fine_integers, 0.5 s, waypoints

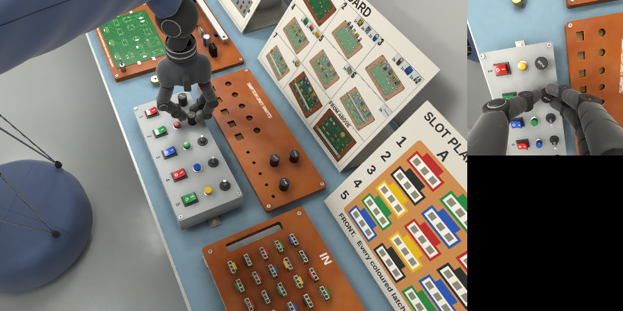R 618 -498 77, 0 0 -100, 94 -33 0, 10, tips 0 -18 176, 15 10 176, -15 19 179. Base. Camera 393 -1055 779, 30 47 -83, 85 -52 1
61825,-49828,7676,-25625,-18158,-46,1041,0,-1838,17593,1517,975,17585,-1517,1931,17915,0,0,0

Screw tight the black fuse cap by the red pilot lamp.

61822,-49932,7731,-25598,-18191,-33,2620,0,-2438,17593,1517,2368,17796,-1517,2431,17815,-2,-7,3
